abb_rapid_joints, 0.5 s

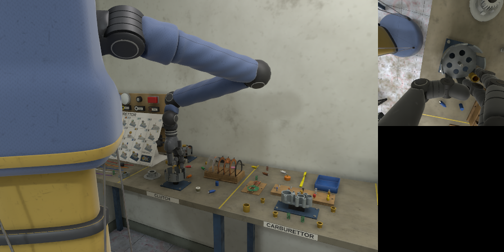R joints 53 66 -85 126 -76 -28 172, 453 -372 111, -3 -2 -100, 90 -43 -2, 21, tips 0 32 125, 15 89 177, -15 64 178. Torso joints 931. Base. Camera -858 -369 632, 97 -7 -22, -8 -100 -4
MoveAbsJ [52.9,66.1,-84.8,126.1,-76.1,-28.3,171.7], vmax, fine, tool0;
g_MoveTo 21.5;
Set_thumb [0.0,32.3,125.1];
Set_index [15.2,88.9,177.2];
Set_middle [-15.2,63.8,177.7];
Set_torso [931.4];
Set_base [0.0,0.0,0.0];

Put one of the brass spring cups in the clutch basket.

MoveAbsJ [51.4,65.7,-85.2,124.7,-74.2,-29.6,170.0], vmax, fine, tool0;
g_MoveTo 22.0;
Set_thumb [0.0,32.2,124.8];
Set_index [15.2,74.6,181.3];
Set_middle [-15.2,79.2,175.0];
